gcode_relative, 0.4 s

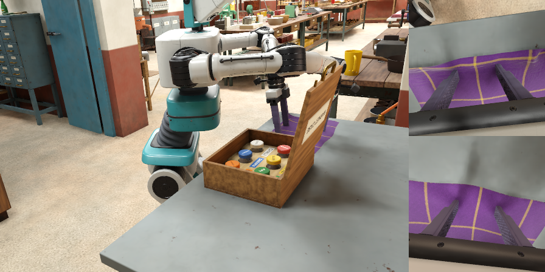R 515 -18 15, -13 7 -99, -46 -89 0, 79. L 382 50 15, 14 -7 -99, 46 89 0, 80. Base. Camera 197 -1284 538, -9 92 -38, 100 7 -6

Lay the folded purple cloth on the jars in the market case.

T1 G91 G1 X2.2 Y4.3 Z-0.8 A-0.2 B0.1 C0.0 S43.0
T2 G91 G1 X2.4 Y4.8 Z-0.4 A0.1 B-0.2 C-0.1 S56.5
